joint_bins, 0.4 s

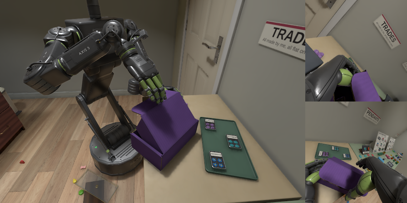R joints 73 39 -52 100 48 -88 54, 586 -178 213, 11 13 -99, 99 -10 10, 96, tips 15 -8 124, 21 102 125, 4 102 125, -13 103 122, -28 102 104. L joints 47 -9 -63 69 -44 -85 172, 637 -57 136, 96 -28 -8, -27 -96 11, 0, tips 15 -40 125, 21 -53 125, 5 -55 125, -13 -55 121, -27 -57 109. Torso joints 435. Base. Camera 879 -519 481, -53 63 -56, 76 65 0

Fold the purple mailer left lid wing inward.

144 97 114 68 135 126 83 254 128 128 128 128 128 128 128 128 128 128 128 128 128 128 128 128 128 128 128 128 128 128 0 128 128 128 128 128 128 128 128 128 128 128 128 128 128 128 128 128 128 128
